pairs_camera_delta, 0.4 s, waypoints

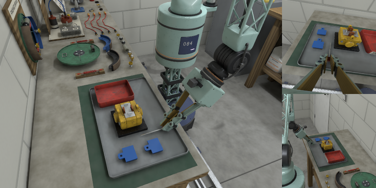R 105 121 759, -58 72 38, -33 -64 69, 13. Base. Camera 637, 1 -74 -68

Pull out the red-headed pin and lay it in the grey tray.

position x=+0 y=+0 z=+0 grip=+40 | base forward=+1 left=+0 turn_left=+0.0
